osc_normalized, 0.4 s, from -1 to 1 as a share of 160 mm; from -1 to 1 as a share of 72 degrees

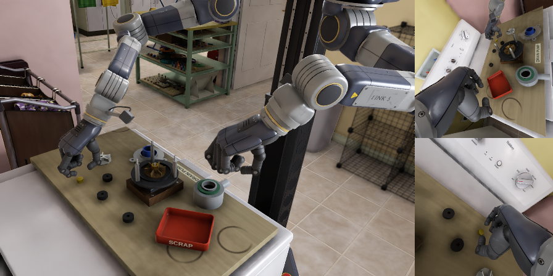R 629 -141 47, 0 0 -100, 100 4 0, 16, tips 17 25 106, 17 69 108, 6 43 74, -10 40 66, -22 39 59. L 493 236 193, 1 0 -100, -64 77 0, 14, tips 17 -26 106, 18 -67 107, 6 -44 74, -10 -40 66, -22 -39 60. Base. Camera 913 550 567, -64 -59 -49, -71 70 7

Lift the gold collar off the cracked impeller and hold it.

[-0.261, 0.292, 0.350, -0.001, 0.000, 0.120, 0.67, 0.000, 0.000, 0.000, 0.000, 0.000, 0.000, 0.000, 0.000, 0.000, 0.000, 0.000, 0.000, 0.000, 0.000, 0.000, 0.000, 0.000, 0.000, 0.000, 0.000, 0.000, 0.70, 0.000, 0.000, 0.000, 0.000, 0.000, 0.000, 0.000, 0.000, 0.000, 0.000, 0.000, 0.000, 0.000, 0.000, 0.000, 0.000, 0.000, 0.000]
